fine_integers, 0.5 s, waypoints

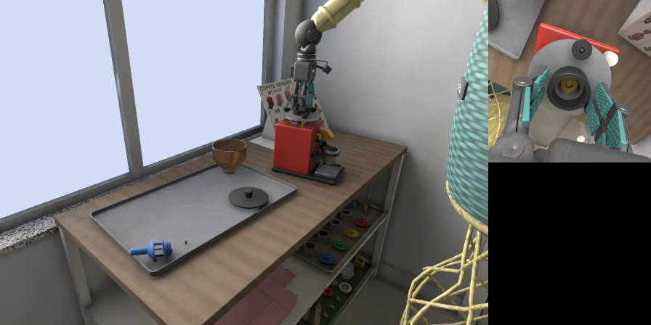R 586 -491 1036, 1 -1 -100, -6 -100 1, 66. Base. Camera 301 628 1327, 38 -83 -42, -91 -42 1
58616,-49109,103577,31337,-915,127,6630,0,0,0

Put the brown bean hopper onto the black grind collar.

60084,-47684,106447,31329,-915,126,6035,3,3,0
